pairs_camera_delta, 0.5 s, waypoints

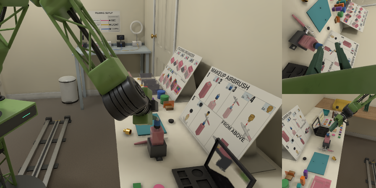R 46 64 758, 36 22 91, 0 -97 23, 36. Base. Camera 515, 0 -93 -37

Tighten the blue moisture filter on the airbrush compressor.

position x=+6 y=+5 z=+2 rotation rx=-34.4 ry=-32.0 rz=-32.8 | base forward=+0 left=+0 turn_left=+0.0
